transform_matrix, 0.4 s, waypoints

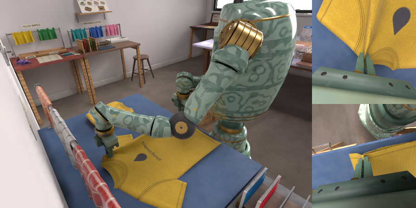R 262 31 810, 5 -4 -100, -82 57 -7, 4. L 506 387 810, 6 -4 -100, -82 57 -7, 5. Base. Camera 132 878 1376, 26 -83 -50, -96 -28 -4
right matrix: -0.575 -0.817 0.055 0.262 -0.818 0.573 -0.045 0.031 0.005 -0.071 -0.997 0.810; gripper: 0.004
left matrix: -0.569 -0.820 0.062 0.506 -0.823 0.567 -0.036 0.387 -0.006 -0.072 -0.997 0.810; gripper: 0.005
base: 0.000 0.000 0.000

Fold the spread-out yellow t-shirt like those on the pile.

right matrix: -0.553 -0.821 0.141 0.269 -0.833 0.545 -0.095 0.029 0.001 -0.170 -0.985 0.850; gripper: 0.000
left matrix: -0.547 -0.824 0.145 0.503 -0.837 0.540 -0.091 0.389 -0.003 -0.171 -0.985 0.849; gripper: 0.006
